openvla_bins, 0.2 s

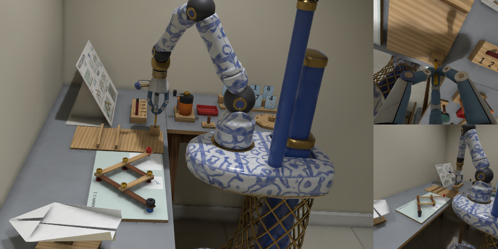R -125 -55 1951, -10 91 41, 8 -40 91, 3, tips 0 -9 146, 8 4 146, -8 5 146. Base. Camera 862, 10 -91 -40

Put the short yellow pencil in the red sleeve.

129 119 124 128 128 128 1 128 128 128 128 128 128 128 128 128 128 128 128
